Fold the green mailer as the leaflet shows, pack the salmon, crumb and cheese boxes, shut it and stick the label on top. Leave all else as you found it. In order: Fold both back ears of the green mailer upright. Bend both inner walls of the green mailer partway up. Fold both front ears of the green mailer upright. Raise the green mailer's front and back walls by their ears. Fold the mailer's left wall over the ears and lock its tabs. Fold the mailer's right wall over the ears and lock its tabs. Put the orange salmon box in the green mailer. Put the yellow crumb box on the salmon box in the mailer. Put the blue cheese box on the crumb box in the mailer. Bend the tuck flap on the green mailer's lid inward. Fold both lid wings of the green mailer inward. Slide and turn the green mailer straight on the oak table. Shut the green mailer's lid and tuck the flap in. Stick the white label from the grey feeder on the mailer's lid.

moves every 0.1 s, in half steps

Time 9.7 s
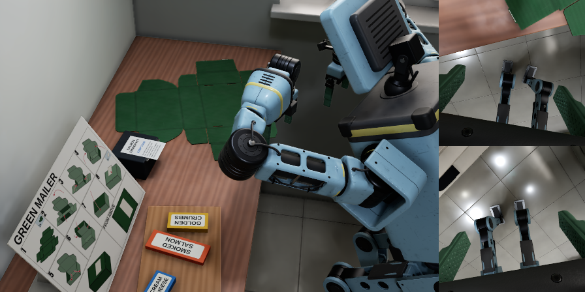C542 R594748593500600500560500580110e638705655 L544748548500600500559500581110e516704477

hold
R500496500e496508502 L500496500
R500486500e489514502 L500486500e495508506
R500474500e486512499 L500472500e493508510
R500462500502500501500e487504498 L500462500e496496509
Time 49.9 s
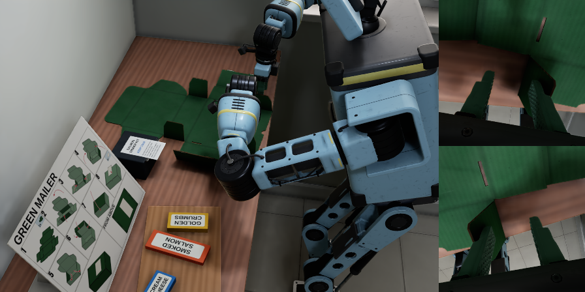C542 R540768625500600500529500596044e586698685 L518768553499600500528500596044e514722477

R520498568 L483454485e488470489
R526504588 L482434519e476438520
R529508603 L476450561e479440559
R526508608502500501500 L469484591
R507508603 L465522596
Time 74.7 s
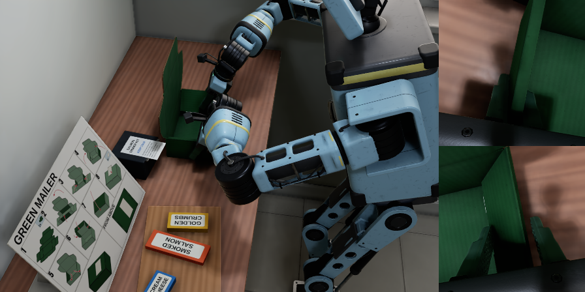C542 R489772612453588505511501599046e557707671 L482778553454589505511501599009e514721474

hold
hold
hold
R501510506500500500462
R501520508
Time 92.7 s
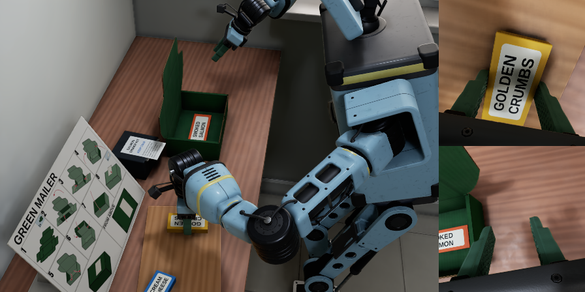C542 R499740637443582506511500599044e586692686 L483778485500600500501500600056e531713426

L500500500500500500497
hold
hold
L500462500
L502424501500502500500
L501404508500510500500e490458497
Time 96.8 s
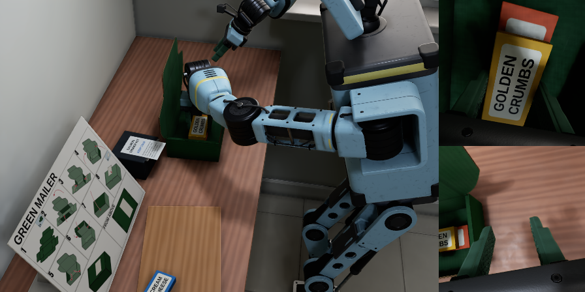C542 R499740637443582506511500599044e586691686 L486776583500600500599500489055e519710514

L500500500500500500525
hold
hold
hold
L502480501
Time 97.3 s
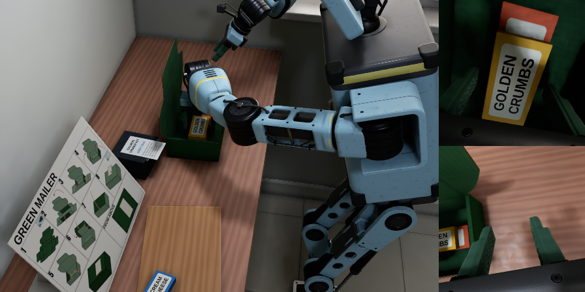C542 R499740637443582506511500599044e586691686 L486776583500600500599500489080e519710514

L503442500
L503412492
L504404481
L504422456
L503456424e469482413
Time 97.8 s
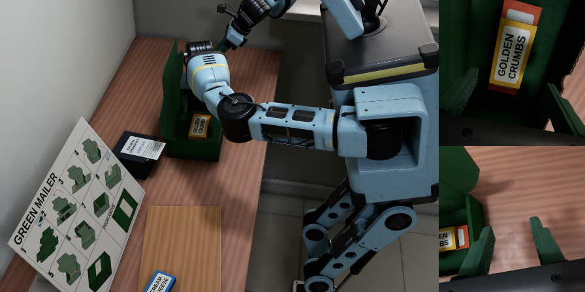C542 R499740637443582506511500599044e586691686 L487758580499600500599501489080e513702506

L502484398e470496392
L502496391
L504500389
L502498391
L501500390
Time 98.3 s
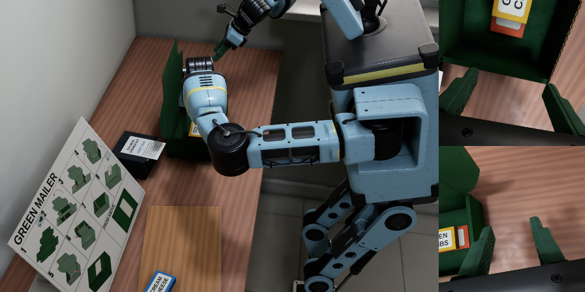C542 R499740637443582506511500599044e586691686 L488753550499600501599501489080e508702476

L498502390498502499500e511498397
L495502390498504499500e515494400
L490502394498506499500e522494405
L484502392498506499500
L480504394500506500500
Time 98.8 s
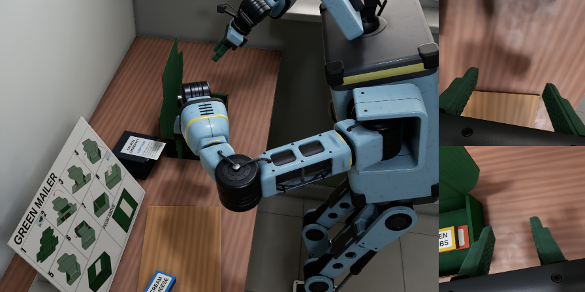C542 R499740637443582506511500599044e586691686 L487754524500600500599500486080e513702449

L478506393500508500500
L477506395500508500500
L477504395498508499500
L479504396498508499500e540488438
L477504395500508500500e543486440
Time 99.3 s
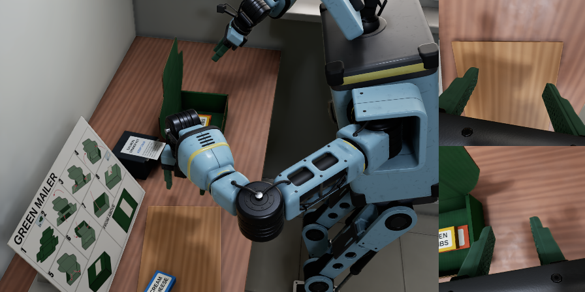C542 R499740637443582506511500599044e586691686 L480755492500600500597500478080e524700429

L477506395500508500500e544492446
L477506395500508500500e542492452
L478506398500508500500e538492458
L477504395500508500500e537492463
L478506393500508500500e533492467
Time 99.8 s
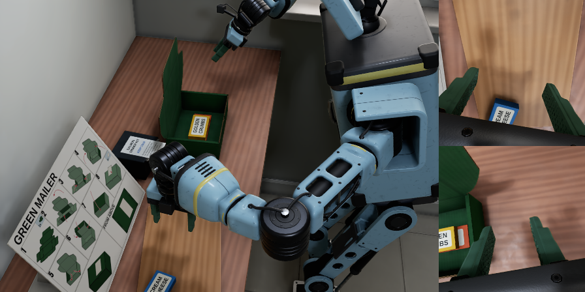C542 R499741637443582506511500599044e586692686 L475756467500600500596500471080e535698417

L476504394499508502500
L476506394499508502500
L478512400500508500500
L481526410500506500500
L485546435499504502500
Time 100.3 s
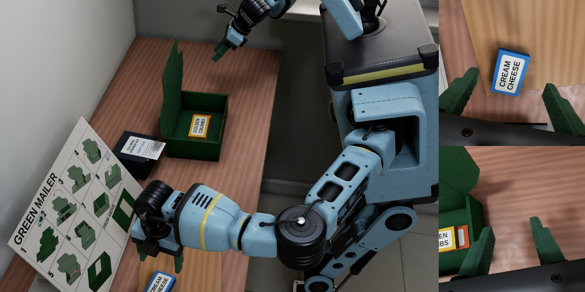C542 R499740637443582506511500599044e586692686 L469760436500600500593500464080e541698412

L493564468
L499560492
L499528502
L499506502
hold
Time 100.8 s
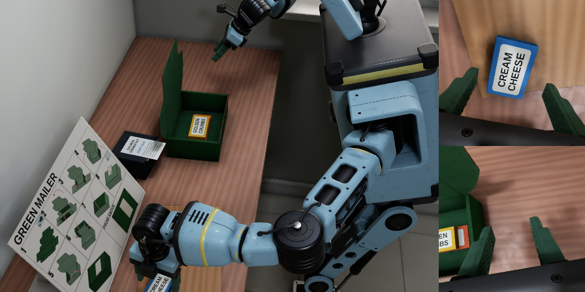C542 R499740637443582506511500599044e586692686 L468770432500600500593500463080e541701412

hold
L497512508500500500497
L495524514500502500496
L496532512
L496530505500500500497
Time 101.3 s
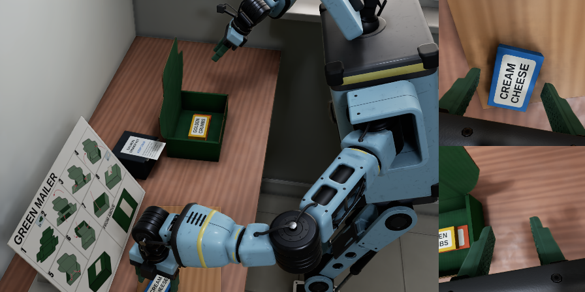C542 R499740637443582506511500599044e586692686 L467776434500600500592500462073e540703414

L500520500
L501506498500500500497e499494502
hold
hold
L502504501500500500497
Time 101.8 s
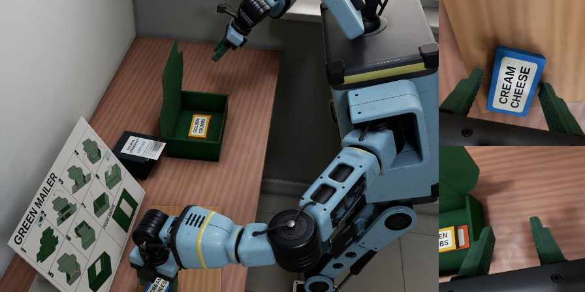C542 R499741637443582506511500599044e586691686 L467777434500600500593500462067e539703415

L500502500
L500502500500500500497
L500502500
L500504500500500500497
hold
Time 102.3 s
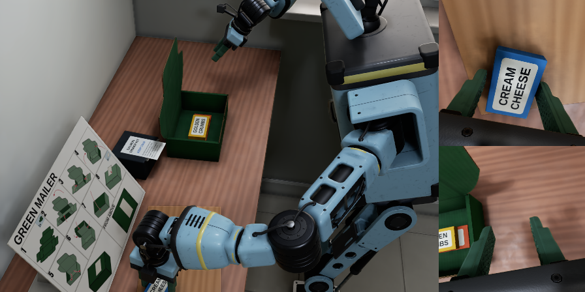C542 R499740637443582506511500599044e586691686 L467778434500600500593500462061e539704415

L500502500500500500497
L500502500
L500502500500500500497
hold
L499500502500500500497
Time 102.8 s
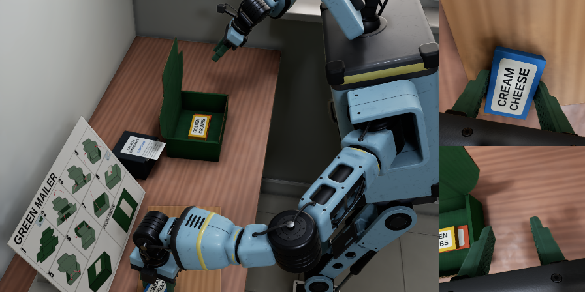C542 R499740637443582506511500599044e586691686 L467778434500600500593500462053e539704415

hold
L500500500500500500497
hold
L500480500
L500442500
L501410506
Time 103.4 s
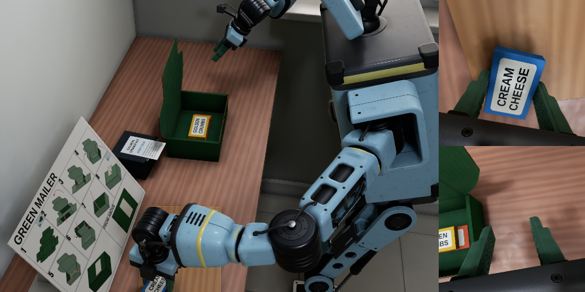C542 R499740637443582506511500599044e586691686 L467773434500600500593500462052e540702414

L504400518500498500500
L510416544501496498500
L518446574501494498500
L523474595498492499500e486492509
L524488604498492499500e477496518
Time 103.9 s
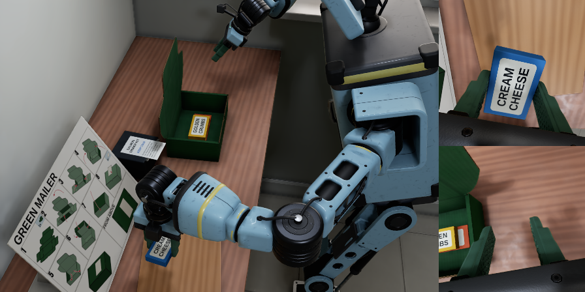C542 R499740637443582506511500599044e586691686 L470755449500600500594500466052e539697414

L524496606500492500500e472504525
L523498605500492500500e469506529
L523500605501492498500
L523498605501492498500
L524498606500492500500
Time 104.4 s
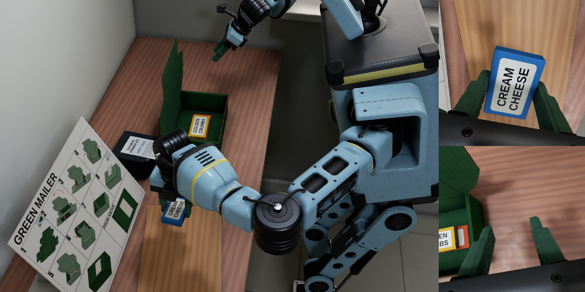C542 R499740637443582506511500599044e586691686 L477754478500600500596500474052e530698422

L524498606500492500500
L524498606501492498500e457504556
L523498605501492498500
L523498605500492500500
L524498604500492500500
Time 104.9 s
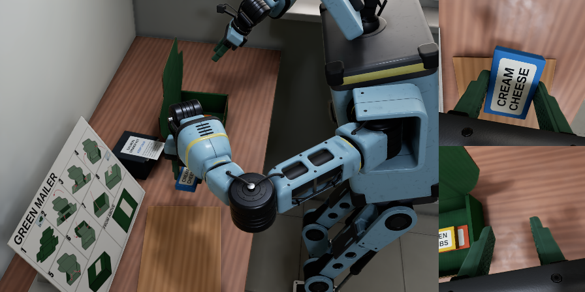C542 R499740637443582506511500599044e586692686 L483754506500600500598500481052e518701438

L523498605500492500500
L520498606502492501500
L517498606502494501500e471500588
L514500607500494500500e476498594
L508500609e481498602
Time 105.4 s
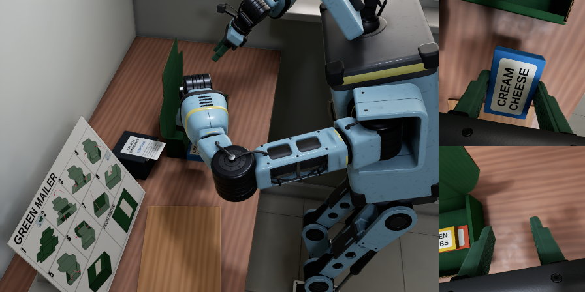C542 R499740637443582506511500599044e586691686 L488753535500600500599500488052e510702462

L503500608
L499500608
L499500608
L498500609
L496500608
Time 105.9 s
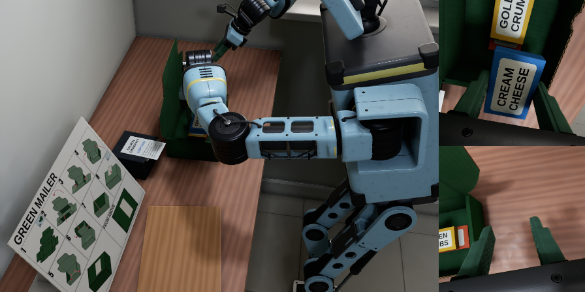C542 R499740637443582506511500599044e586691686 L488754565500600499599500488052e509702491

L496514601
L495538585
L496558556
L494568525e518524533
L495564504e510524510
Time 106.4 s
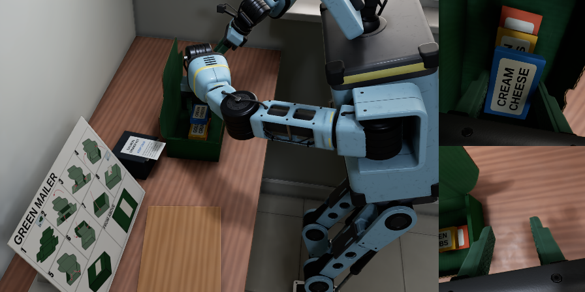C542 R499740637443582506511500599044e586691686 L487764584500600499599500488052e516705513

L497548498
L500526500
L500512500
hold
hold
